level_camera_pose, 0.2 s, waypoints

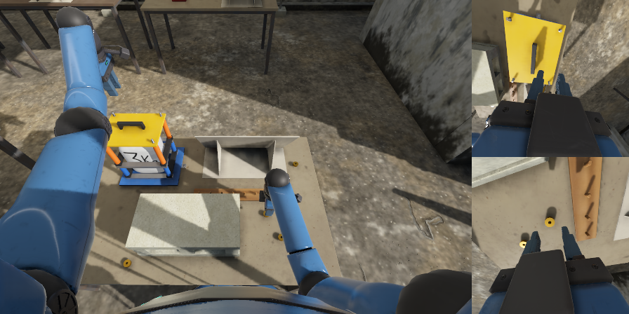R 134 825 340, 0 100 0, 8 0 100, 45. L -429 470 634, -4 99 12, 1 -12 99, 28. Base. Head 0 54. Camera 910, 0 81 58, 100 0 0
R533706335500600500508500600045 L393617408496599512501488599028 B500500500 E500500

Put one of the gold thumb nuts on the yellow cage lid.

R533709335 L393617409
